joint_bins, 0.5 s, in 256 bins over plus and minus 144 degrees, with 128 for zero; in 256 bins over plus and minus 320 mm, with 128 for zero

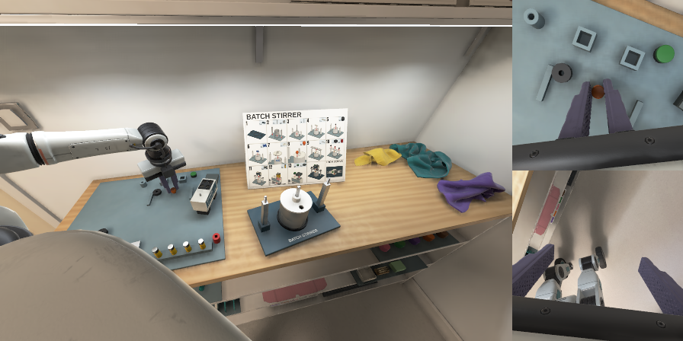R joints 116 63 -85 115 -66 109 -97, 360 -280 1129, 0 0 -100, -43 -90 0, 128. L joints 77 94 -91 106 -109 75 -89, 355 575 884, 7 25 -97, 96 -27 0, 19. Torso joints 385. Base. Head 33 40. Camera 141 46 1364, 64 42 -64, 54 -84 0

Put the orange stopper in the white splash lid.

128 128 128 128 128 128 128 255 130 128 131 130 129 133 129 0 128 128 128 128 128 128
